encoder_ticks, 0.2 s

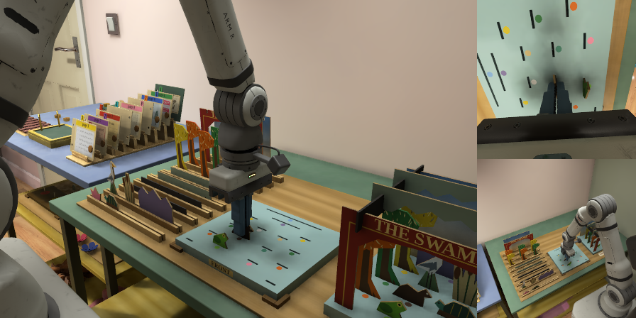R joints -4 30 125 1 24 92, 483 34 46, 0 1 -100, -100 -3 0, 3. Torso joints 475. Base. Camera 21 -421 411, 67 66 -34, 70 -71 -1
1998,2395,3470,2057,2324,3095,3,475,0,0,2048

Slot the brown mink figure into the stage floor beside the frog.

1998,2395,3469,2058,2325,3095,16,475,0,0,2048
